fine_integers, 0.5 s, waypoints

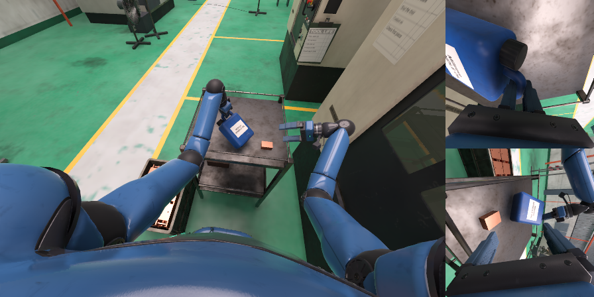R 608 -211 982, 15 88 -45, -10 47 88, 94. L 724 90 958, 36 -15 -92, 54 84 8, 18. Camera 103 11 1529, 56 8 -82, 15 -99 0
60773,-21052,98191,-101,25357,15350,9366,72427,9021,95836,7974,26263,-514,1786

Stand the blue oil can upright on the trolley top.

60706,-21082,98224,-110,25347,15321,9366,69430,2930,102347,8710,23607,6533,0
